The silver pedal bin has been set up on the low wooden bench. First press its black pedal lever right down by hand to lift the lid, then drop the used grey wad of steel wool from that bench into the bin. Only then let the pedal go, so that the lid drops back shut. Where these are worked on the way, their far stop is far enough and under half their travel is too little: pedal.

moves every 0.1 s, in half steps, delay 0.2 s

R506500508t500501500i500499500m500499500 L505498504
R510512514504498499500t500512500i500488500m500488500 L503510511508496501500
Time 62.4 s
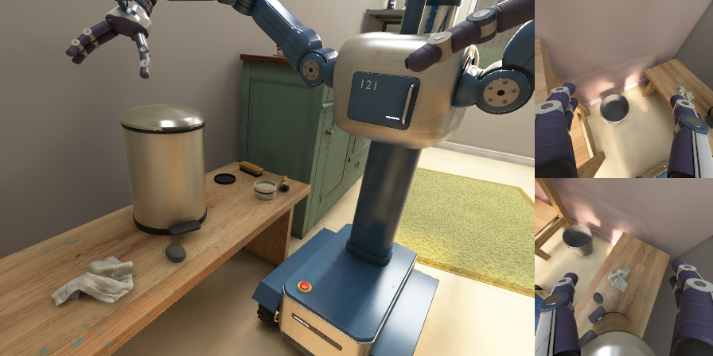C524 R416513411484573434402483505126t500425646i512574647m488574647e483461512 L543501300428560464453497588126t500575645i512426647m488426647e638436381

R513530511511492504500 L492532525523488501500
R516554508516486508500t500510499i500490499m500490499 L483556539537482502500
R519570506522484510500t500507499i500490499m500490499 L478572547546478503500
R520578509524482510500t500506500i500489500m500489500 L478580554549474504500
R522576510524482510500t500506500i500488500m500488500 L477580556551474505500
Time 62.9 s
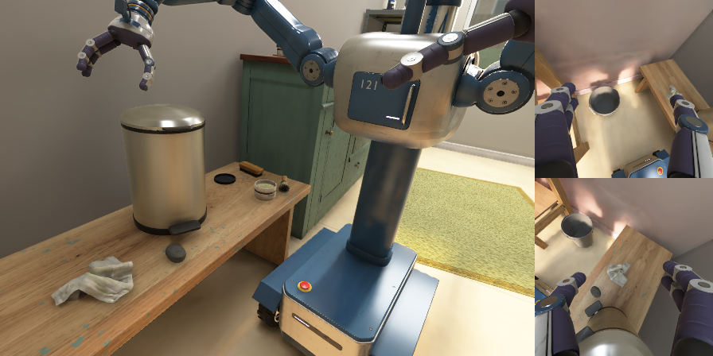C524 R418522411486579440402480497106t500438646i512560647m488560647e482461511 L540510306431565469445480581126t500575645i512426647m488426647e634435382

R520574509524482510500t500506500i500495500m500495500 L477582556551476505500
R520576509526482511500t500507500i500495500m500495500 L477582556553476505500
R521578507526480511500t500508500i500497500m500497500 L476584557553474505500
R521578505524480510500t500500501i500496500m500496500 L476584557551474505500
R521576505524482510500t500508501i500489500m500489500 L475582555551476505500
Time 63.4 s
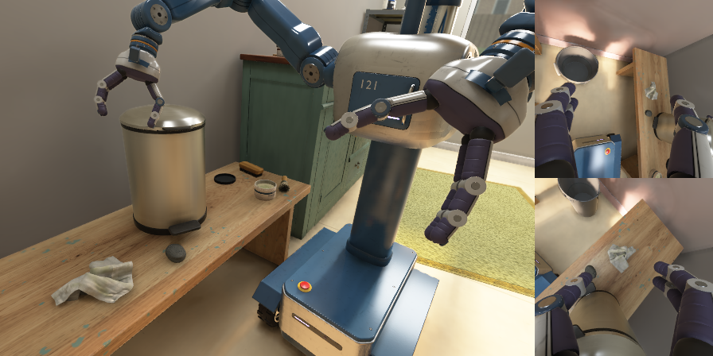C524 R422543412486589457407473475084t500448646i512548647m488548647e479460501 L533532321434574486431446548126t500575645i512426647m488426647e618437380

R520576504526482511500t500503500i500499500m500499500 L475584557553476505500
R521574501526480511500i500499500m500499500 L477584556551474505500
R523576499526480511500i500504500m500504500 L476584557551474505500
R526576498526480511500 L476584557553474505500
R528576499524482510500 L476584557553476505500
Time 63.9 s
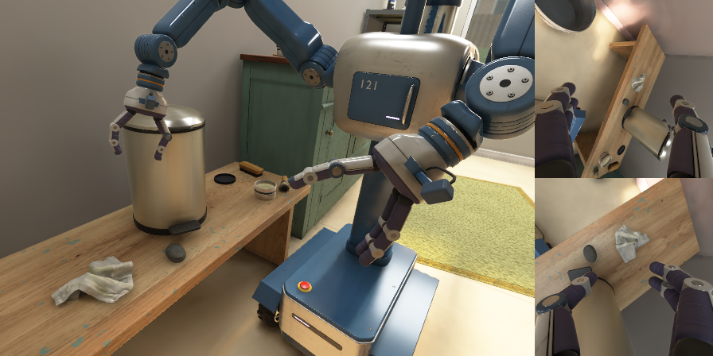C524 R426564411483595475416473452073t500453646i512543647m488543647e478459484 L526555335432573505427432502126t500575645i512426647m488426647e601445374

R528574499522482510500 L477584556551476505500
R528574503522482510500i500501500m500501500 L476586559553474505500
R529572508520482509500 L476584557551474505500
R532574511518482508500 L478584558551476505500
R533576513519482506500 L478586558553476505500
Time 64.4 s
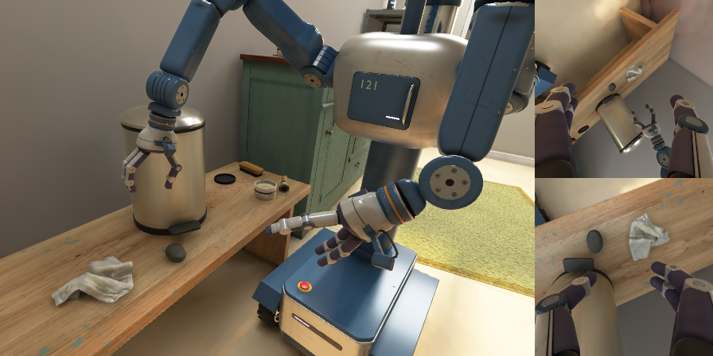C524 R433584410478597492429478433076t500453646i512545647m488545647e479464461 L519577350426563522435440453126t500575645i512426647m488426647e585462367

R531574515519482506500 L478584558551474505500
R532574517517482506500 L478586560551474505500
R532574517517482506500 L476586559551474505500
R530570517515484505500 L477580556549476504500
R528566516515484505500 L480574554547478505500
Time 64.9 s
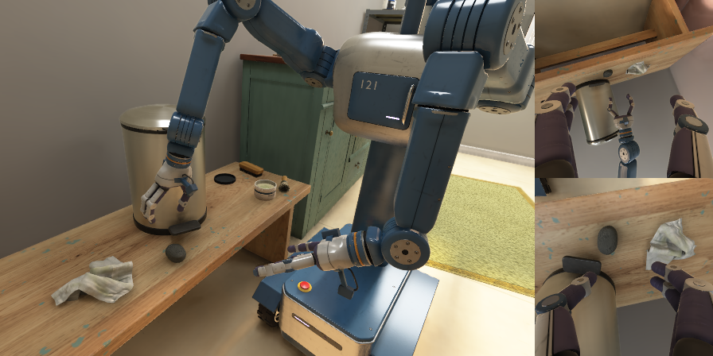C524 R440605412473596504442487420076t500453646i512546647m488546647e481474444 L513600365417548530452469418126t500575645i512426647m488426647e571488363

R523550514511488506500 L484558541537482504500
R519538513507490504500 L489544532527486503500
R514522509 L495524521516492501500
R508508509502498501500 L499508510506496500500
R506500508
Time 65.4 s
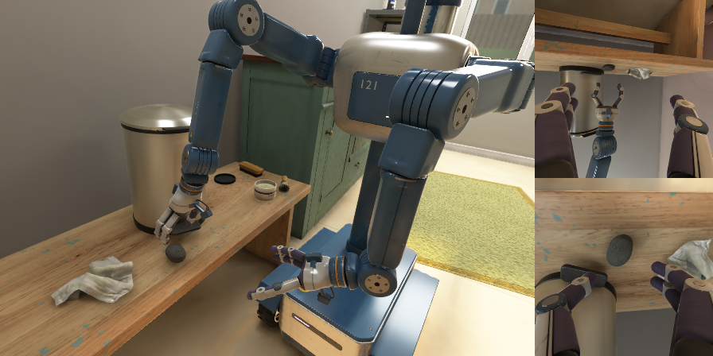C524 R445619414468594511453494412076t500453646i512546647m488546647e483486433 L507616376411535530468499405126t500575645i512426647m488426647e566513365

hold
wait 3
R503496509 L503496505
hold
L503496505
hold
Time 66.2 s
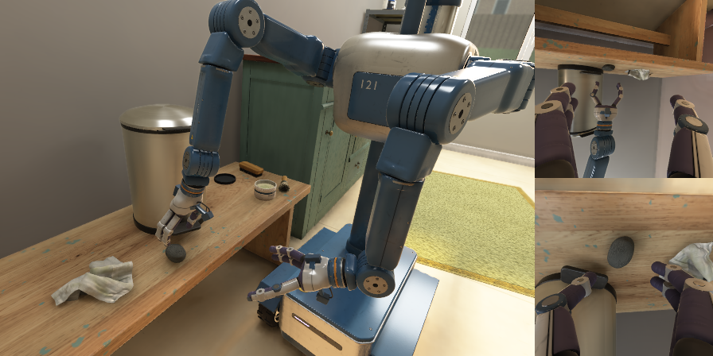C524 R445619414468594511453495412076t500453646i512546647m488546647e484487432 L507617376411534529469500405126t500575645i512426647m488426647e566515365

L501496503
R504504508
R499524510
R494544513
R491560514499500502500
R494564513
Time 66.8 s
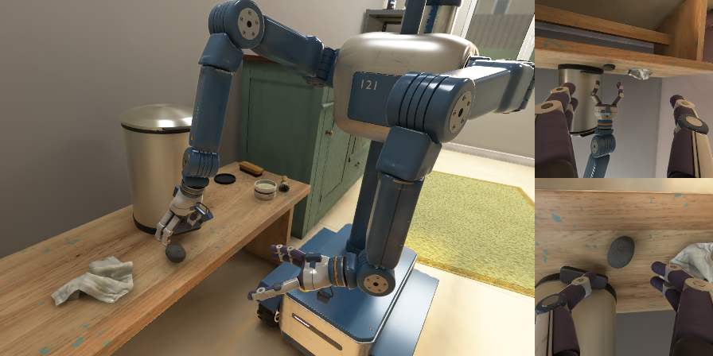C524 R445621414468594511453495412076t500453646i512546647m488546647e483489432 L508616376411534529469500405126t500575645i512426647m488426647e566515365

R499556510
R502542507
R504530508499498502500
R506518508
R506508508
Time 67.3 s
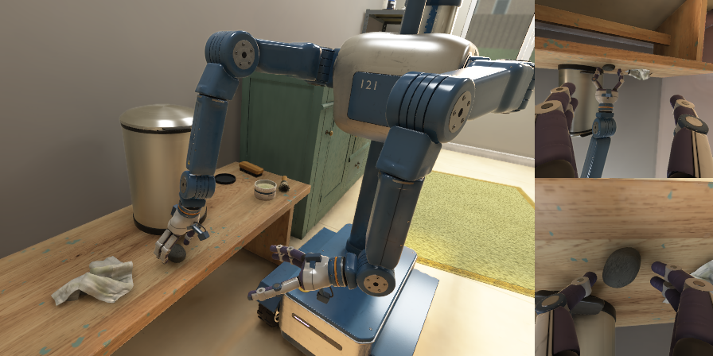C524 R442636415468594512453495412076t500453646i512546647m488546647e482504430 L507616376411535529469500405126t500575645i512426647m488426647e566515365

hold
hold
Rt500507500i500493500m500493500
Rt500512500i500488500m500488500
R506500508i500488500m500488500
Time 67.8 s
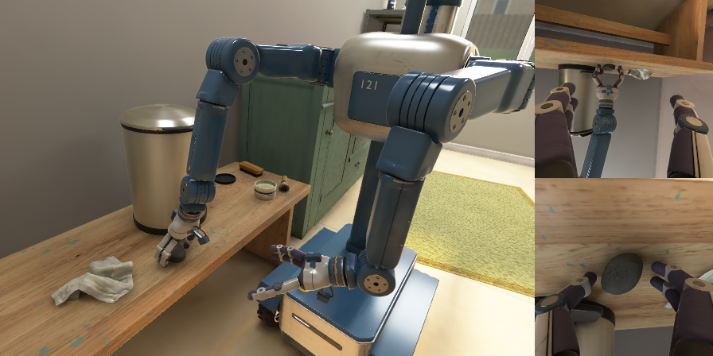C524 R442639415468594512454495412076t500453646i512546647m488546647e482506430 L508616376411534529469500405126t500575645i512426647m488426647e566515365

Rt500512500i500488500m500489500
Rt500506500i500495500m500495500
Rt500505500i500495500m500496500
Rt500505500i500495500
Rt500502500i500499500m500499500
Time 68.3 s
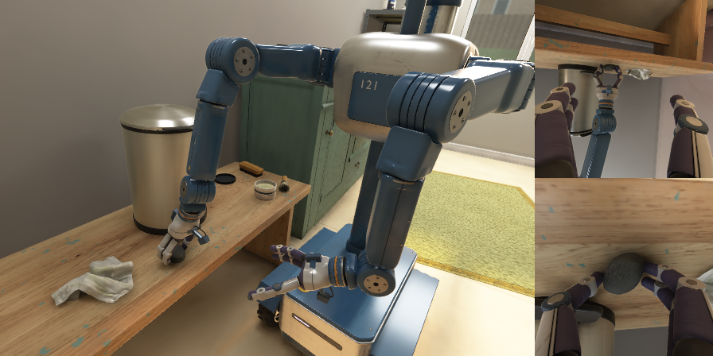C524 R442639415467594511454494412052t500464646i512534647m488532647e482506430 L508616376411534529469500405126t500575645i512426647m488426647e566515365

Rt500504499i500497499m500497499
Rt500508498i500494499m500494499
Rt500510498i500492499m500492499
hold
Rt500507499i500492499m500494499
Rt500504499
Rt500502500i500495500m500497500
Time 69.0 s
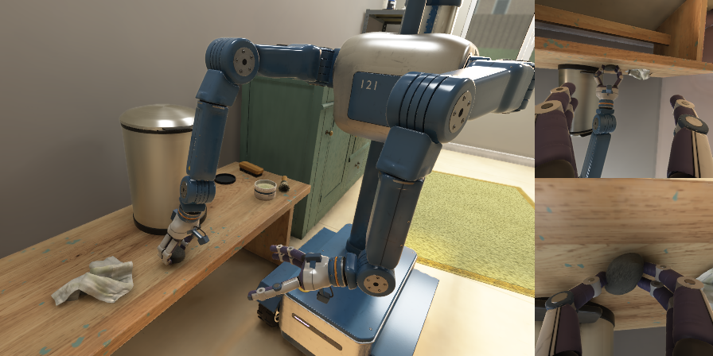C524 R442639415467594511454494412040t500472644i512531646m488525646e482506430 L507616376411534529469500405126t500575645i512426647m488426647e566515365

Rm500498500
Rt500500501i500497500m500499500
hold
Rt500500501m500499500
Ri500498500
R507494511
R507470511m500499500
R511440512
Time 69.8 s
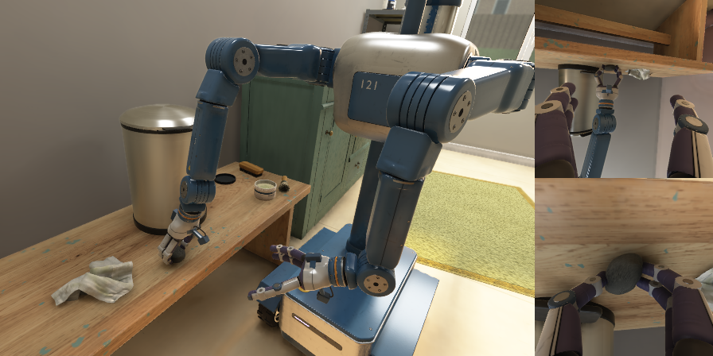C524 R442639415467594511454494412038t500472646i512529646m488525647e482506430 L507616376411534529469500405126t500575645i512426647m488426647e566515365

R524420523499502502500t500501499
R542420537499504502500
R559440551500504500500
R571464560502504501500
R577480566502504501500
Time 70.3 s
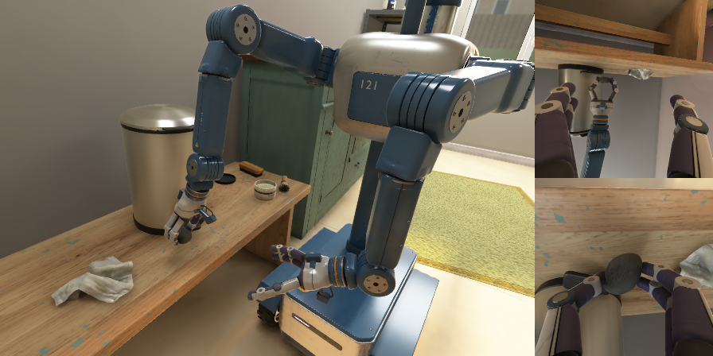C524 R448623419467594510452493412040t500470646i512529646m488525647e482491433 L507616376411534529469500405126t500575645i512426647m488426647e566515365

R578488569500504500500
R576492574500504500500
R576496581500504500500m500499500
R573498586502504501500
R567502588502506501500
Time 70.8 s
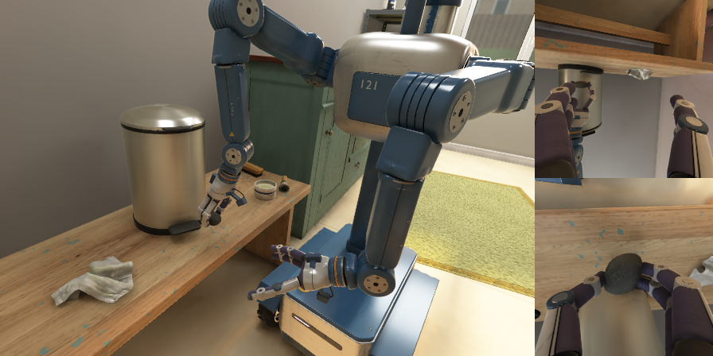C524 R467618435467594511450493414040t500470646i512529646m488525647e483482436 L507616376411534529469500405126t500575645i512426647m488426647e566515365

R564504593
R561510594500504500500
R555522592500504500500
R550536584502504501500
R538556563
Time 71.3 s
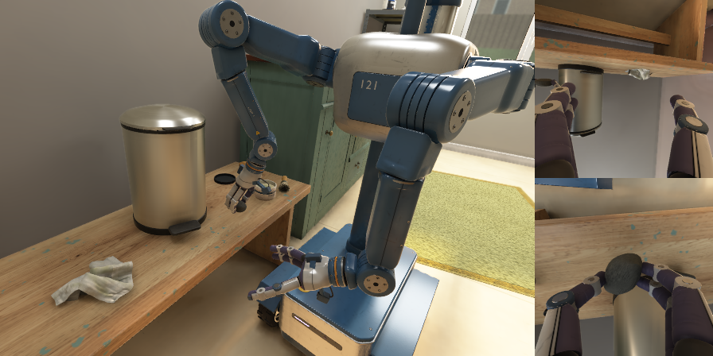C524 R484619458468594512447492416040t500470646i512529646m488525647e475489444 L507616376411534529469500405126t500575645i512426647m488426647e566515365

R521568537503502499500
R509564516
R504554506
R502538501
R500526500
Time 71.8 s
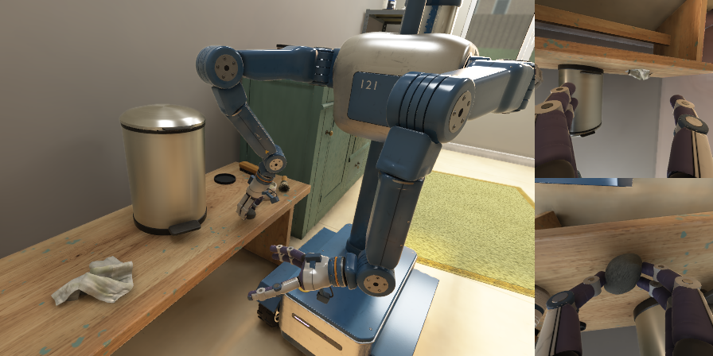C524 R490635469468594514445494417040t500470646i512529646m488525647e472511443 L507616376411535529469500405126t500575645i512426647m488426647e566515365

R501512503
hold
hold
R502498501
hold
R499500502
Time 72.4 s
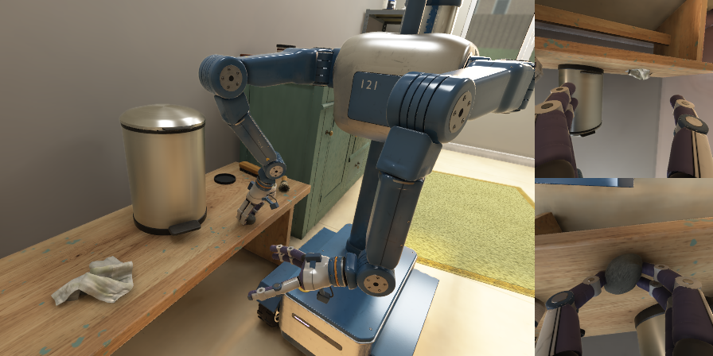C524 R490639469468594514445494417040t500470645i512529646m488525647e475516439 L507616376411534529469500405126t500575645i512426647m488426647e566515365

hold
hold
R502498501
hold
hold
hold
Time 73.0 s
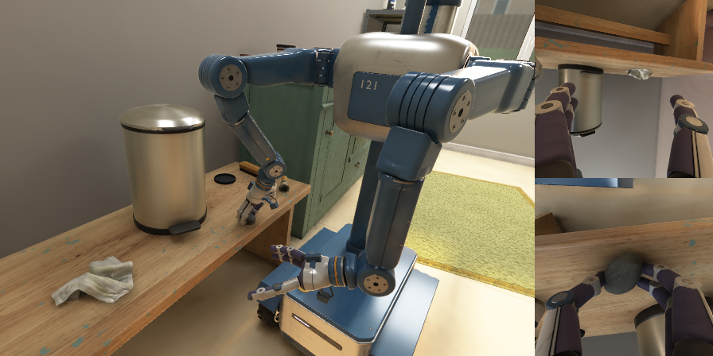C524 R490639469469594514445494417040t500470645i512529646m488525647e475516439 L507616376411534529469500405126t500575645i512426647m488426647e566515365

hold
Rt500498501i500502501m500503501
Rt500485502i500516502m500518502
Rt500473501i500529501m500532501
Rt500471499i500529499m500532498
Rt500473497
Rt500480496
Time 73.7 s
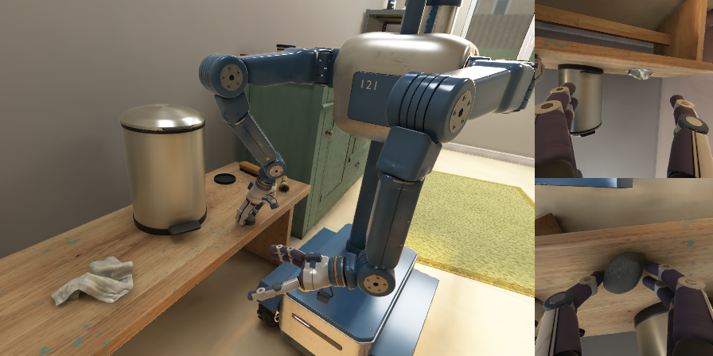C524 R490638469468594514445494417066t500459647i512543649m488541649e475515439 L507616376411534529469500405126t500575645i512426647m488426647e566515365

Rt500492498
Rt500501501m500502500
Rt500505501
Rt500504501
hold
Rt500502501
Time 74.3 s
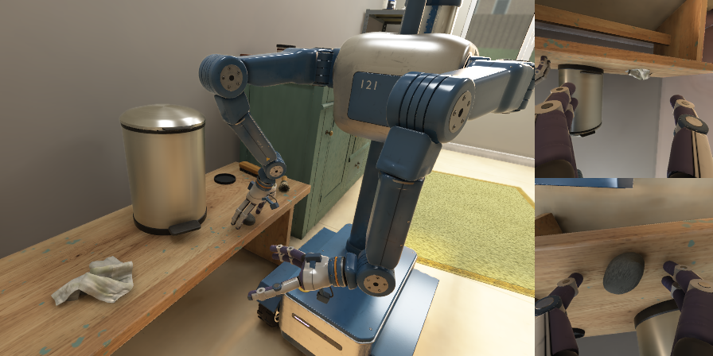C524 R491638469469594514445494417110t500435645i512562647m488563647e475516439 L507616376411534529469500405126t500575645i512426647m488426647e566515365

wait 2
R501490504499502502500t500502500
R498474506499504502500
R497454503500508500500
R494438500500508500500t500499500
R482434490500510500500
R467446478500510500500
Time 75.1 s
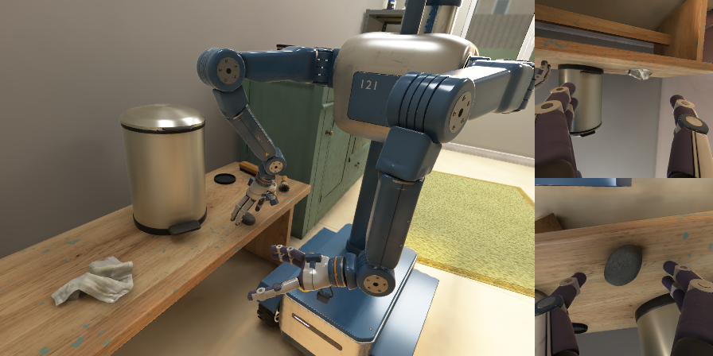C524 R490633469469594515442493419108t500438646i512562647m488563647e473510442 L507616376411534529469500405126t500575645i512426647m488426647e566515365

R454460468500510500500
R445474463500510500500
R441486461499510502500
R440492459499510502500
R440496459500510500500
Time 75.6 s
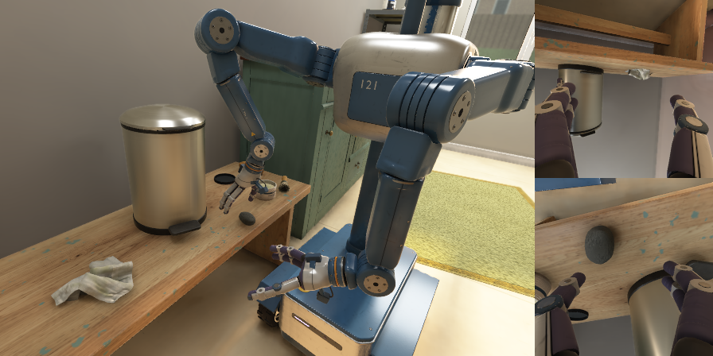C524 R481621462471594517435493424109t500436646i512562647m488563647e469491453 L507616376411534529469500405126t500575645i512426647m488426647e566515365

R440498459500510500500
R439500461500510500500
R441502461502510501500
R445502463502510501500
R448504466500510500500
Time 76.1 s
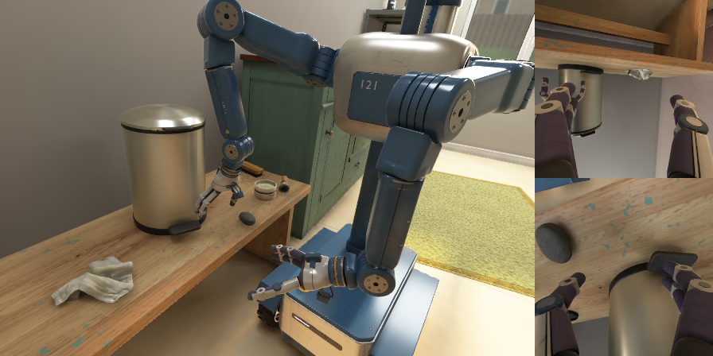C524 R465620450472594520428493431109t500436646i512562647m488563647e472485452 L507616376411534529469500405126t500575645i512426647m488426647e566515365

R449508470499508502500
R450512473499508502500
R457520477500508500500
R465530484500508500500
R476538496500508500500
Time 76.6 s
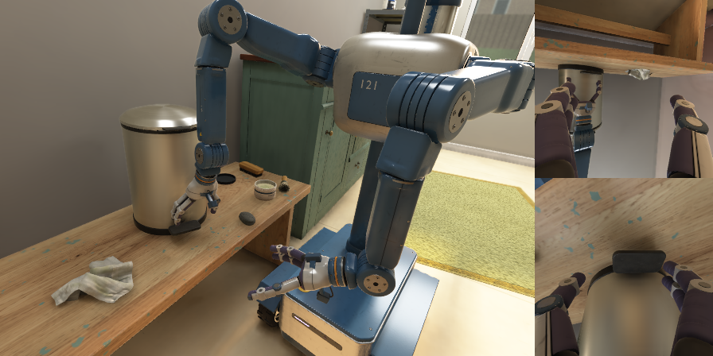C524 R450622440474594523422494437109t500436646i512562647m488563647e474487446 L507616376411535529469500405126t500575645i512426647m488426647e566515365

R490536505499506502500
R499528510499504502500
R503520511
R503510509
hold
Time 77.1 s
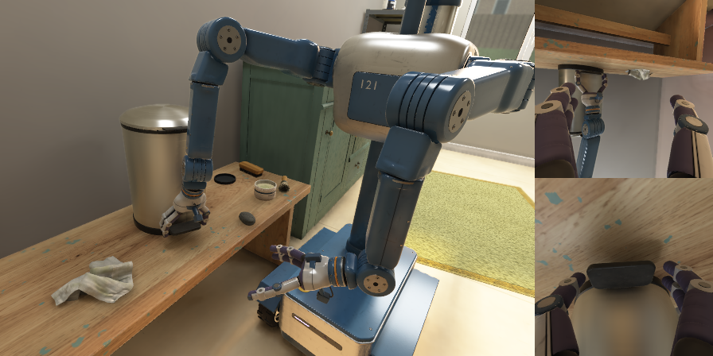C524 R443631437476594524419494442109t500436646i512562647m488563647e474497442 L507616376411535529469500405126t500575645i512426647m488426647e566515365

hold
R504496508500502500500t500501500i500499500m500499500
Rt500512500i500488500m500488500
hold
R504498508499502502500t500510500i500489500m500488500
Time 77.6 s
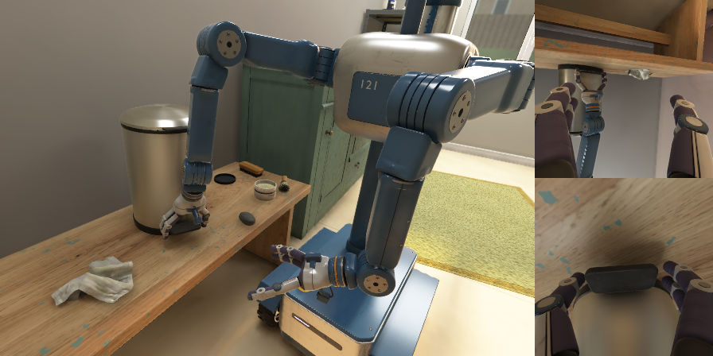C524 R443633437476594524418494443109t500436646i512562647m488563647e473499442 L507616376411534529469500405126t500575645i512426647m488426647e566515365

Rt500495500i500497500m500496500
R503496505t500504501i500495500m500495500
Rt500516501i500488500m500488500
Rt500526500i500482500m500482500
Rt500524500m500482500
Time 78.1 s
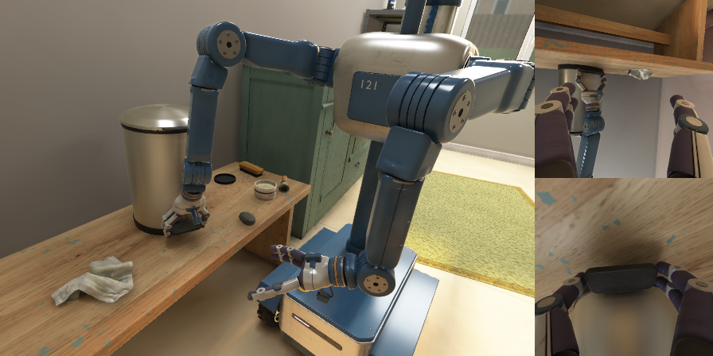C524 R443633437476594524418494444092t500442646i512551647m488551646e473499442 L507616376411534529469500405126t500575645i512426647m488426647e566515365

Rt500528498i500478498m500477498
R506496506
R515496494
R523496480500500500500
R537496466500498500500
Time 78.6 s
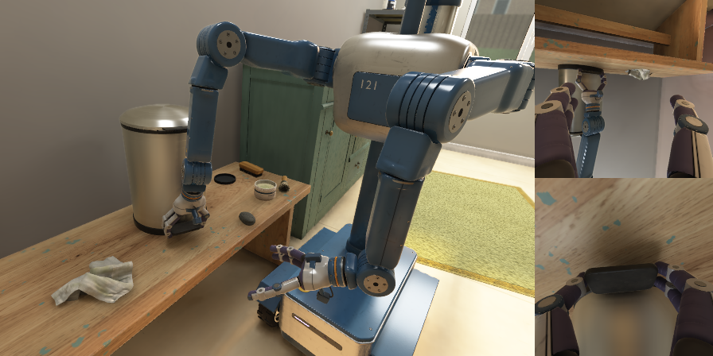C524 R443633437476594524418494444088t500444646i512549647m488550646e473499442 L507616376411534529469500405126t500575645i512426647m488426647e566515365

R541496459500496500500
R544496458500496500500
R544496456500496500500
R544496458500496500500
R542496457500496500500
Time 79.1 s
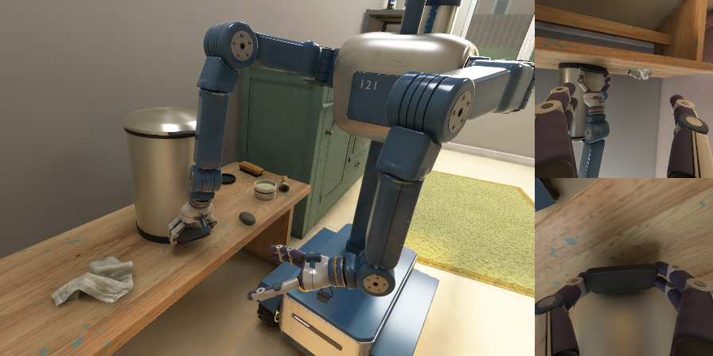C524 R452633427475594524419494442088t500444646i512549647m488550646e481499432 L507616376411535529469500405126t500575645i512426647m488426647e566515365

R542496455498496499500
R542496455498496499500
R540496456500496500500
R540496456500496500500
R541496455497496501500
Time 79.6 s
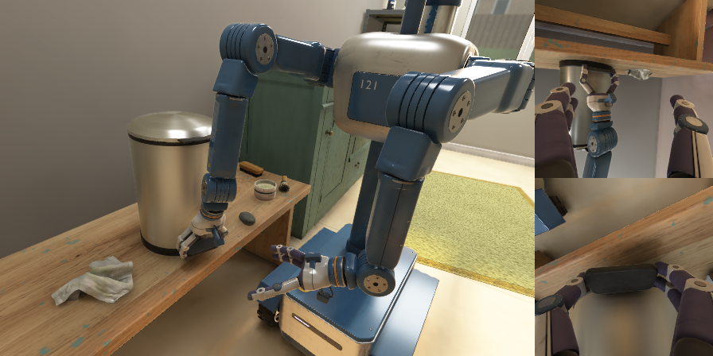C524 R462633414474594523421494439088t500444646i512549647m488550646e492499421 L507616376411535529469500405126t500575645i512426647m488426647e566515365

R540496456498496499500
R537496458500496500500
R532496462500496500500
R526496473
R520496479498498499500
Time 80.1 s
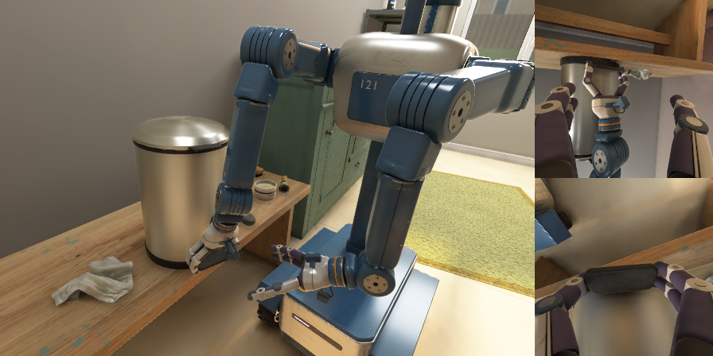C524 R471633402473594523423494436088t500444646i512549647m488550646e503500414 L507616376411534529469500405126t500575645i512426647m488426647e566515365

R511496491
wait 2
R501498503t500521500i500484499m500483500
R499498502t500507500i500494500m500494500
Rt500499500i500501500m500501500
R501494503t500497500i500503500m500503500
R506470506495494503500t500496500i500505500m500505500
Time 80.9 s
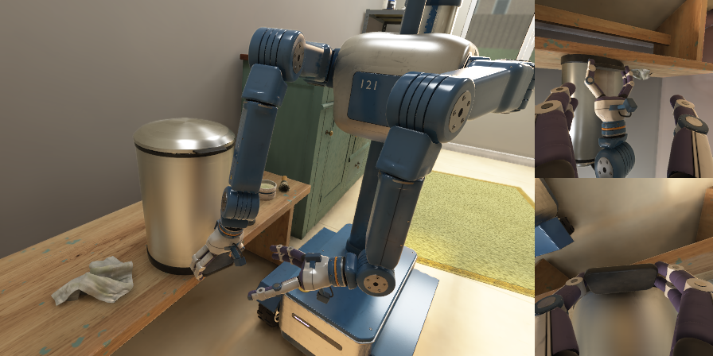C524 R474633398474594522424493436089t500444645i512549647m488550646e507501412 L507616376411534529469500405126t500575645i512426647m488426647e566515365

R516446516491486501500t500494500i500510500m500509500
R538440536491480497500t500498500i500509500m500507500
R562454555495476490500i500505500
R573476571501478484500t500502500
R572500581506484481500
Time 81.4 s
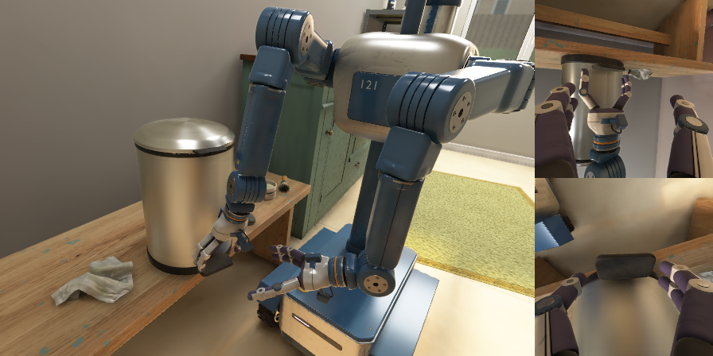C524 R478624400473595515429491430104t500437645i512558647m488558647e511490412 L507616376411534529469500405126t500575645i512426647m488426647e566515365

R564518593512490483500
R552526596516494489500
R543534603523498493500
R536534607527502501500
R522528611528504510500
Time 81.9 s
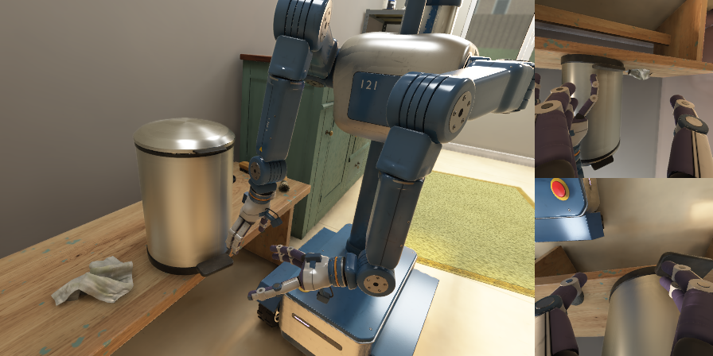C524 R495623419484597519439505421103t500439645i512560647m488559647e518486411 L507616376411534529469500405126t500575645i512426647m488426647e566515365

R510520607527504515500
R500508595519502519500
R493496576510502520500
R490488562504500520500
R490484554497498520500
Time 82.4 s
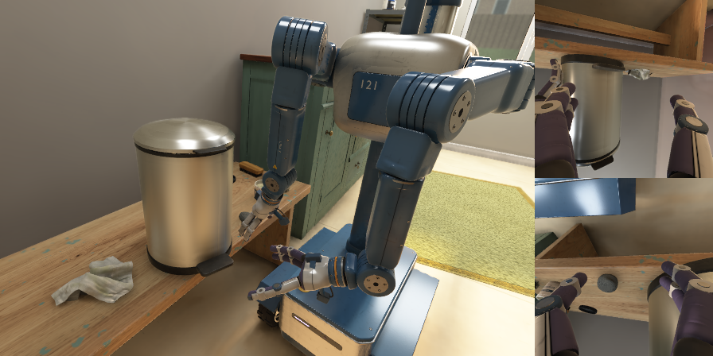C524 R500629445478589541436518425103t500439645i512560647m488559647e518497408 L507616376411534529469500405126t500575645i512426647m488426647e566515365

R490482549494498519500
R490480549489498520500
R490478547485498518500
R495478545484496516500
R500482538487496513500
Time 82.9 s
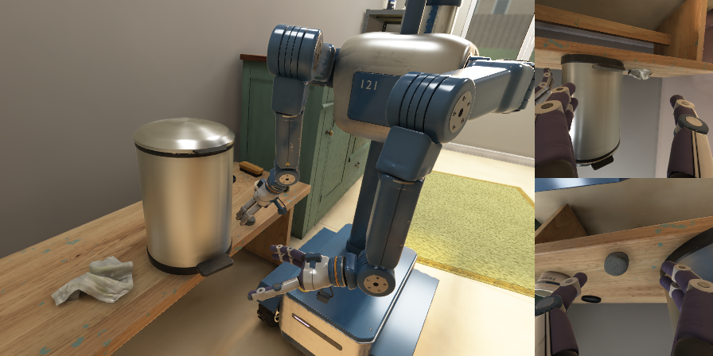C524 R496625458462584538434505425104t500439645i512560647m488559647e515500408 L507616376411534529469500405126t500575645i512426647m488426647e566515365

R504486531490498511500
R505492516494498506500
hold
R501498503
hold
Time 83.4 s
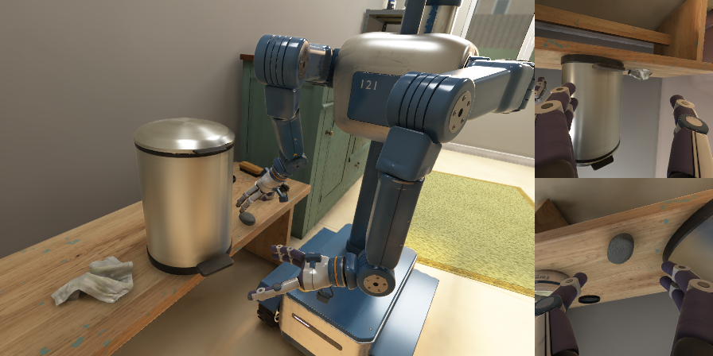C524 R495621465453584528436490423104t500439645i512560647m488559647e510504410 L507616376411534529469500405126t500575645i512426647m488426647e566515365

R501500503t500507500i500495499m500494500 L497498503
R498508506t500513500i500489499m500488500 L478500503502498501500
R492516510i500489500m500488500 L454504504506496500500
R487528513i500494500m500495500 L433506505509494497500
R485536512500502500500t500504500i500494500m500495500 L420510505509492497500
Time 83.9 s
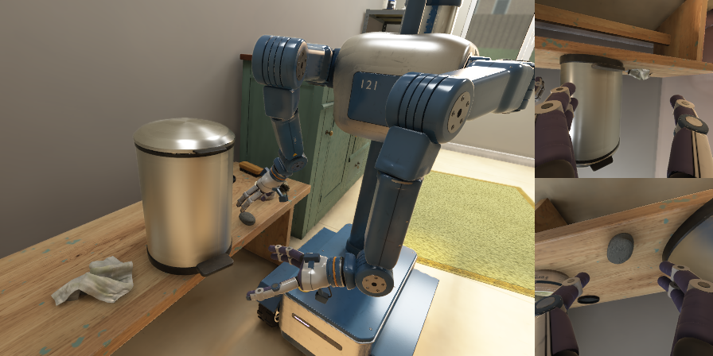C524 R495621466453584528437490423092t500445645i512555646m488554647e508505411 L506617376411534529469500405126t500575645i512426647m488426647e565515366

R488538511t500499500i500499500m500499500 L418512506509492497500
R490538509t500497500i500496500m500495500 L420514507509490497500
R495538509t500501500m500498500 L425518509509492497500
R498534506t500501500i500498500 L437520511509492499500
R499528504t500506500i500496500m500496500 L452522511507494498500
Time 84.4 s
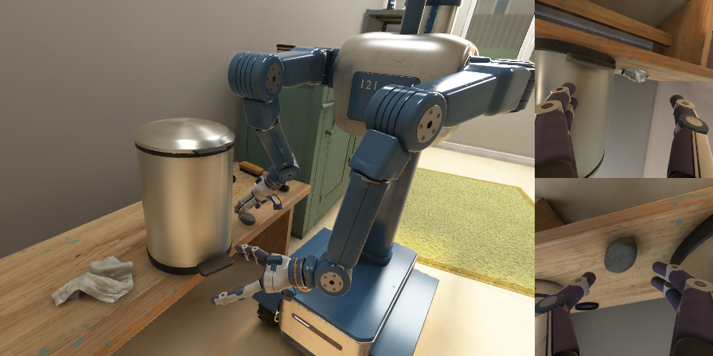C524 R491631468454584528436490424079t500451645i512547646m488546647e496514418 L485620377410534526476510404126t500575645i512426647m488426647e561522374

R501522504t500501500i500498500m500498500 L469520511505494497500
R501516503t500505500i500496500m500496500 L482516511
R501510503t500501500i500501500m500502500 L492512510503498499500
Ri500502500
R502502501500500500500t500499500
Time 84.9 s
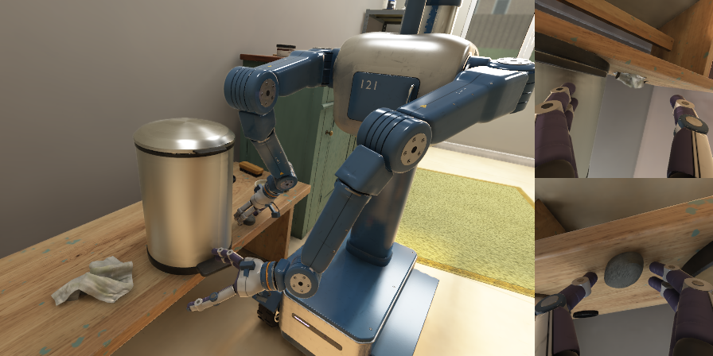C524 R491638469454584528436490424072t500454645i512543646m488542647e494521420 L473626379409534524481516403126t500575645i512426647m488426647e561533379

hold
hold
hold
Rt500499500 L503496505
R501500503t500512500i500488500m500488500
hold
